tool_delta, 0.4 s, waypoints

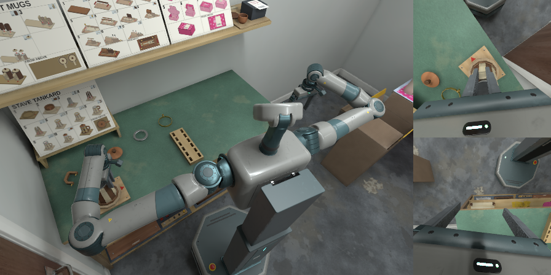R 563 930 961, 0 100 0, -91 0 -41, 128. L -410 1078 553, -1 100 -1, 8 -1 -100, 21. Base. Camera 1226, 4 78 62, 100 -6 0

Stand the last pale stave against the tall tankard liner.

R500500500 L500500506500500500479 B500500500
